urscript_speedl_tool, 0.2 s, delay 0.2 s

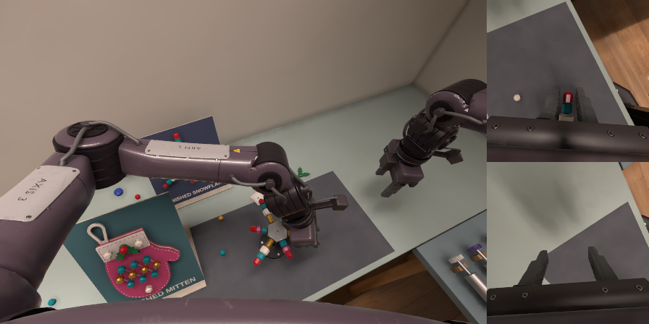R 388 575 339, 0 100 0, -11 0 -99, 60. L 177 589 197, 47 88 -6, -11 0 -99, 23. Base. Head 2 54. Camera 1507, 0 82 58, 100 0 0

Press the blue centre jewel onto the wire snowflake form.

speedl(in_tool([0.000, 0.000, 0.000, 0.00, 0.00, 0.00]), a=5) # right
rq_move(116) # right
speedl(in_tool([-0.031, -0.020, -0.089, 0.21, -0.09, -0.42]), a=5) # left
rq_move(201) # left
set_base([0.000, 0.000, 0.00])
set_head([0.00, 0.00])
